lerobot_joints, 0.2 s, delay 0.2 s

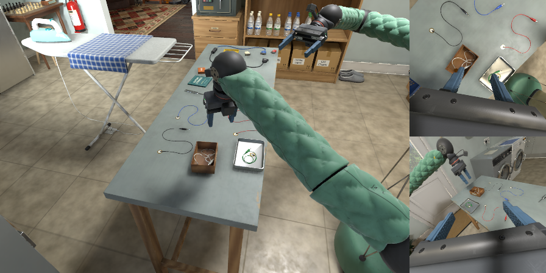R joints 61 78 -47 136 -105 39 26, 651 -257 1082, 68 62 -38, 65 -76 -6, 110. L joints 84 29 -69 84 -93 90 -15, 910 58 976, 10 -27 -96, -93 -37 0, 60. Torso joints 535. Camera 880 693 1447, 10 -76 -65, -99 -10 -4
{"right_j1.pos": 61.2, "right_j2.pos": 78.3, "right_j3.pos": -47.0, "right_j4.pos": 136.2, "right_j5.pos": -105.0, "right_j6.pos": 39.0, "right_j7.pos": 26.2, "right_grip.pos": 100, "left_j1.pos": 83.7, "left_j2.pos": 29.0, "left_j3.pos": -69.3, "left_j4.pos": 83.9, "left_j5.pos": -93.5, "left_j6.pos": 90.4, "left_j7.pos": -15.0, "left_grip.pos": 55, "t1.pos": 534.8}

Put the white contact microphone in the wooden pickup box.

{"done": true}
